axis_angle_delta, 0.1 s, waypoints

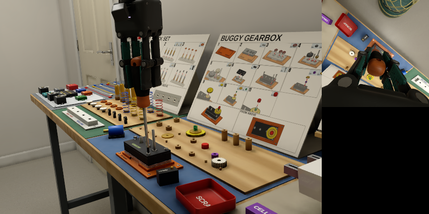R 673 -107 196, 0 0 -100, -5 100 0, 30. Camera 213 -556 291, 73 64 -24, 65 -76 -6

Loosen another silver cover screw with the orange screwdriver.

position: 0.0 0.0 -0.3; rotation: 0.00 -0.01 1.00 48.5; gripper: 2.1
